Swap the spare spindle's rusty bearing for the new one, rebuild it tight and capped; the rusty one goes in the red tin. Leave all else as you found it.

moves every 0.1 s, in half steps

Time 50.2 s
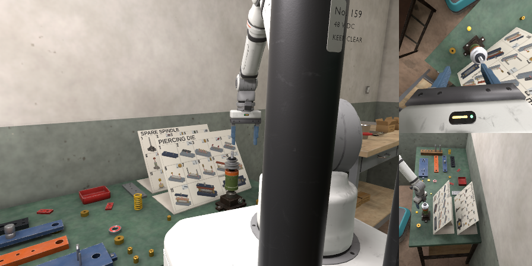C510 R542553478500600500400500498073e544439404

R424540493500484500500
R454574496500490500500
R482590499
R496582500
R499560498
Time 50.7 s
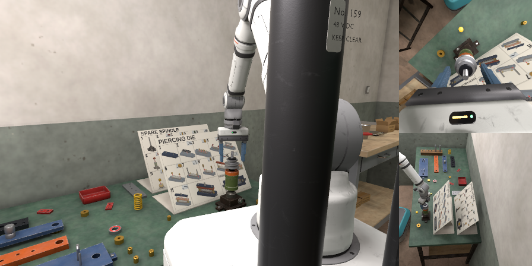C510 R534571477500600500400500492073e539446411

R502540499
R500518500
hold
hold
R500500500500500500460
R500500500500500500460
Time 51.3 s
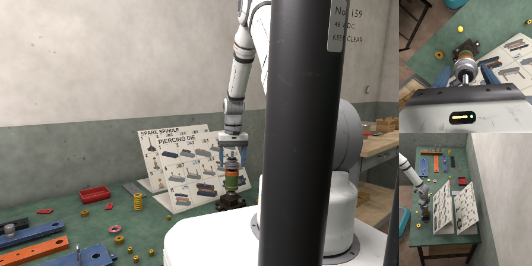C510 R534575477500600500400500492073e538448414

R500500500500500500460
R500498500500500500460
R500500500500500500460
R500500500500500500490
R500500500500500500490
R500500500500500500490
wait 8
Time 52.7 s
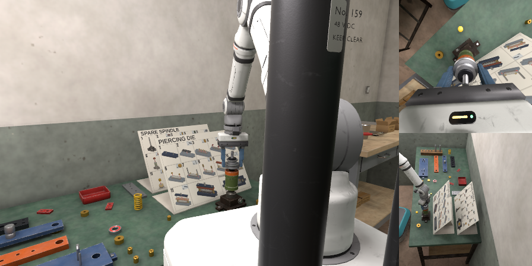C510 R534575477500600500400500492057e538449414

R500488500
R502474499
R502458499
R502444499
R502434499
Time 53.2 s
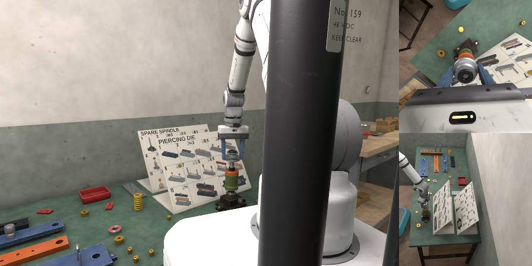C510 R534566477500600500400500492057e539445410

R502430499
R500444500
R503462503
R523480516498504501500
R548490533500510500500
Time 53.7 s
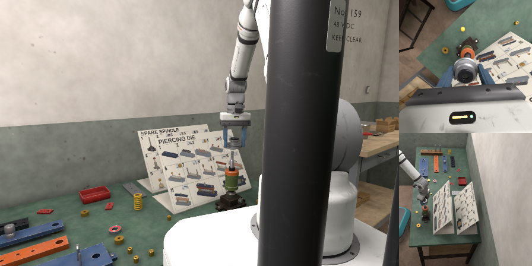C510 R537555479500600500400500494057e540440405

R573496550500516500500
R589500561500518500500
R592514564500518500500
R588534559500516500500
R570566547502512499500
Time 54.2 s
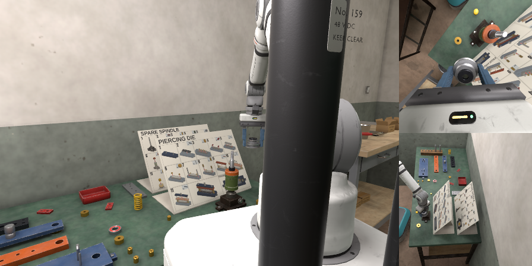C510 R558559494499600499400500509057e550450415

R551592534502510499500
R534608522
R525612517502504499500
R523614516502504499500
R522614514
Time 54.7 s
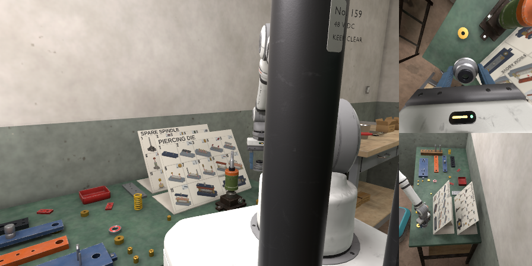C510 R567587500500600500401500514057e556468428

R518616511500504500500
R512614508
R506600504
R503580501
R500554500
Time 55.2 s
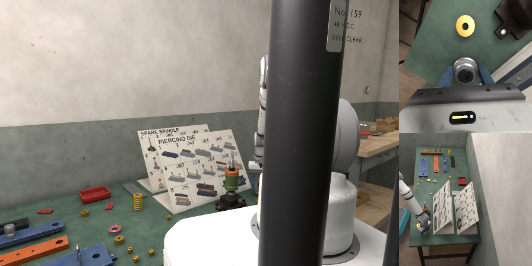C510 R569613501500600499401500516057e559488437

R499534498502500499514
R500514500
R499504498
hold
hold
hold
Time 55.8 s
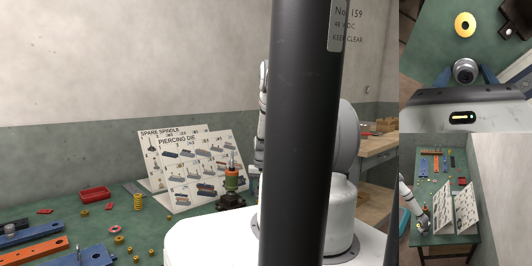C510 R569616501500600500401500516071e559491437

R500472500
R499442498
R496414486
R490412463
R481438434500498500500
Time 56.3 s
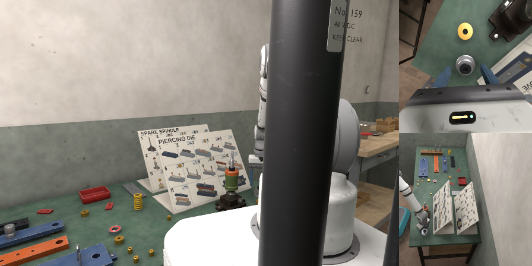C510 R568601498500600500401500516071e558478433

R472472405
R467490392503496501500
R462490396509494500500
R455486406519492498500
R450484419527492497500
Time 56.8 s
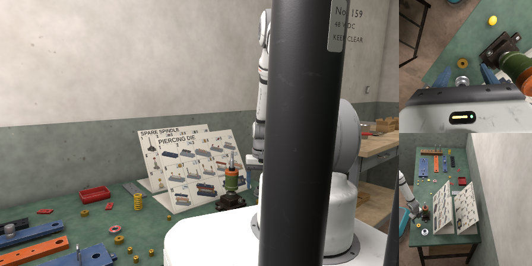C510 R559596473501600508401500511071e553458422

R447482441532490499500
R451484459536490497500
R456484471537490499500
R457482478537490499500
R454482481538490501500
